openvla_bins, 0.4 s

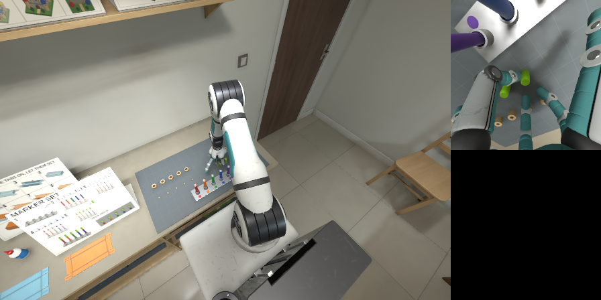R -47 71 1114, 0 60 80, -55 -67 50, 37, tips 0 -26 146, 112 -36 129, 15 22 146, -16 21 146, -112 -37 129. Base. Camera 1000, 0 -60 -80

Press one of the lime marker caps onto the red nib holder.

128 141 145 128 128 128 23 128 135 128 128 128 128 124 122 128 132 122 128 128 128 128 128 128 128
